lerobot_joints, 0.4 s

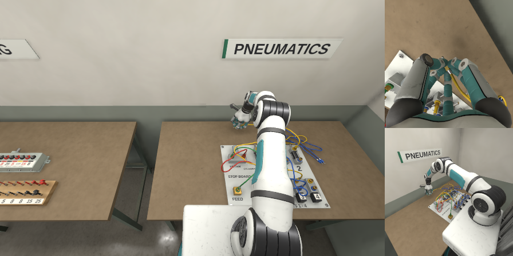R joints 13 70 56 8 55 78, 743 -128 86, 1 12 -99, -11 -99 -12, 11, tips 0 -17 145, 9 -5 146, 8 7 145, -9 9 145, -12 -5 146. Torso joints 842. Base. Camera 22 186 933, 64 0 -77, 0 -100 0
{"j1.pos": 13.2, "j2.pos": 69.9, "j3.pos": 56.1, "j4.pos": 8.3, "j5.pos": 55.1, "j6.pos": 78.4, "grip.pos": 7, "thumb_x.pos": 0.0, "thumb_y.pos": -17.4, "thumb_z.pos": 144.7, "index_x.pos": 9.4, "index_y.pos": -5.1, "index_z.pos": 146.0, "middle_x.pos": 7.7, "middle_y.pos": 7.2, "middle_z.pos": 145.2, "ring_x.pos": -9.3, "ring_y.pos": 8.5, "ring_z.pos": 145.5, "little_x.pos": -12.2, "little_y.pos": -5.2, "little_z.pos": 145.9, "t1.pos": 841.6, "forward.pos": 0.0, "left.pos": 0.0, "turn_left.pos": 0.0}

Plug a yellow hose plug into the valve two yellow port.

{"j1.pos": 16.7, "j2.pos": 61.9, "j3.pos": 59.5, "j4.pos": 8.7, "j5.pos": 59.5, "j6.pos": 72.7, "grip.pos": 25, "thumb_x.pos": 0.0, "thumb_y.pos": 15.5, "thumb_z.pos": 116.7, "index_x.pos": -34.7, "index_y.pos": 11.9, "index_z.pos": 92.0, "middle_x.pos": -20.3, "middle_y.pos": -28.7, "middle_z.pos": 94.3, "ring_x.pos": 19.6, "ring_y.pos": -27.4, "ring_z.pos": 94.6, "little_x.pos": 32.7, "little_y.pos": 10.8, "little_z.pos": 93.9, "t1.pos": 841.6, "forward.pos": 0.0, "left.pos": -0.1, "turn_left.pos": 0.0}
